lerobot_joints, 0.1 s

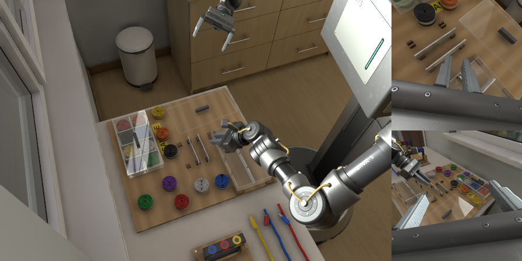R joints 46 81 -88 112 9 22 -138, 468 -329 1012, 54 79 -27, 83 -47 30, 110. L joints 46 21 -94 98 -7 -49 -109, 500 -17 813, 55 -45 -70, -64 -77 -1, 19. Torso joints 820. Base. Camera 676 609 1852, -9 -54 -83, -99 16 0
{"right_j1.pos": 46.4, "right_j2.pos": 80.9, "right_j3.pos": -87.7, "right_j4.pos": 112.4, "right_j5.pos": 9.3, "right_j6.pos": 21.7, "right_j7.pos": -138.3, "right_grip.pos": 100, "left_j1.pos": 46.3, "left_j2.pos": 21.2, "left_j3.pos": -93.5, "left_j4.pos": 97.6, "left_j5.pos": -7.3, "left_j6.pos": -49.0, "left_j7.pos": -108.8, "left_grip.pos": 17, "t1.pos": 820.0, "forward.pos": 0.0, "left.pos": 0.0, "turn_left.pos": 0.0}

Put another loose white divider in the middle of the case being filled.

{"right_j1.pos": 46.4, "right_j2.pos": 80.9, "right_j3.pos": -87.7, "right_j4.pos": 112.3, "right_j5.pos": 9.4, "right_j6.pos": 21.7, "right_j7.pos": -138.3, "right_grip.pos": 100, "left_j1.pos": 50.3, "left_j2.pos": 22.5, "left_j3.pos": -93.0, "left_j4.pos": 92.7, "left_j5.pos": -15.2, "left_j6.pos": -35.3, "left_j7.pos": -110.3, "left_grip.pos": 17, "t1.pos": 820.0, "forward.pos": 0.1, "left.pos": 0.0, "turn_left.pos": 0.0}
